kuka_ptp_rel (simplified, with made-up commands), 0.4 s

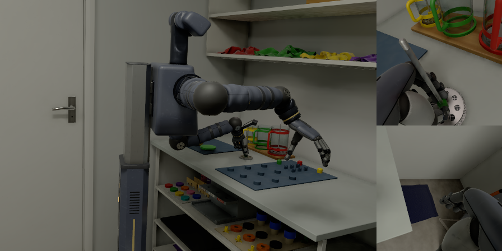R joints 69 101 -68 133 -120 73 -111, 400 -440 240, 0 0 -100, 87 -50 0, 96, tips 15 -12 123, 21 106 124, 4 106 125, -13 107 122, -28 104 102. L joints 9 20 3 101 -11 -82 79, 541 420 31, 34 -9 -94, -26 -97 0, 10, tips 15 -35 124, 23 -59 125, 6 -59 125, -10 -40 63, -21 -39 57. Torso joints 721. Base. Camera -263 -1557 565, 23 96 -19, 97 -22 5

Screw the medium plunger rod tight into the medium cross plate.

R: PTP_REL {A1 0.03, A2 -0.23, A3 0.10, A4 0.06, A5 -0.05, A6 0.31, A7 0.13}
L: PTP_REL {A1 -1.76, A2 2.33, A3 0.49, A4 -0.16, A5 5.35, A6 4.62, A7 -4.52}
L: GRIP(0.0)
L: SET_thumb({thumb_x 1.1, thumb_y -9.5, thumb_z -4.9})
L: SET_index({index_x -0.3, index_y 3.2, index_z -1.4})
L: SET_middle({middle_x 0.4, middle_y 4.2, middle_z -1.9})
L: SET_ring({ring_x 0.1, ring_y 0.1, ring_z -3.8})
L: SET_little({little_x -0.3, little_y -0.1, little_z -2.2})
